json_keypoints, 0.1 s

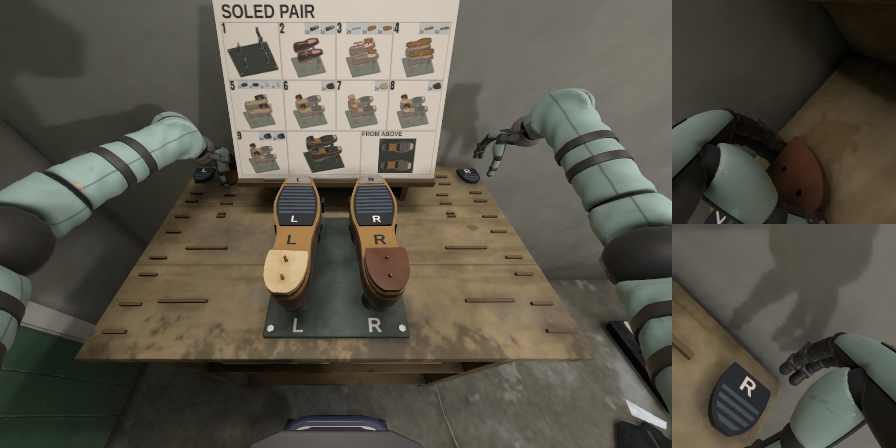R 756 -400 62, 0 0 -100, 100 -2 0, 68, tips 12 -1 104, 18 80 105, 4 79 105. L 756 304 16, 0 0 -100, -100 1 0, 55, tips 14 -6 105, 17 -74 105, 4 -74 105. Base. Head 0 33. Camera 237 0 421, 64 0 -76, 0 -100 0
{"right": {"points": [756.0, -400.6, 181.7, 712.0, -399.6, 61.7, 799.9, -401.2, 61.7], "thumb": [12.4, -0.9, 104.4], "index": [18.1, 79.8, 105.2], "middle": [3.6, 79.4, 105.3]}, "left": {"points": [756.6, 304.0, 135.8, 718.8, 304.7, 15.9, 793.9, 304.0, 15.7], "thumb": [13.7, -6.2, 104.5], "index": [17.5, -74.5, 105.5], "middle": [3.8, -73.5, 105.0]}, "base": [0.0, 0.0, 0.000], "head": [0.002, 0.569]}

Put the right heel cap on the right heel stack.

{"right": {"points": [756.1, -399.0, 181.7, 712.2, -398.0, 61.7, 800.2, -399.6, 61.8], "thumb": [12.3, -0.8, 104.5], "index": [18.0, 80.0, 105.1], "middle": [3.6, 79.5, 105.3]}, "left": {"points": [756.6, 304.6, 135.8, 726.0, 305.1, 15.8, 786.6, 304.6, 15.7], "thumb": [14.6, -20.2, 103.5], "index": [17.9, -65.5, 105.5], "middle": [3.9, -67.7, 104.3]}, "head": [-0.001, 0.566]}
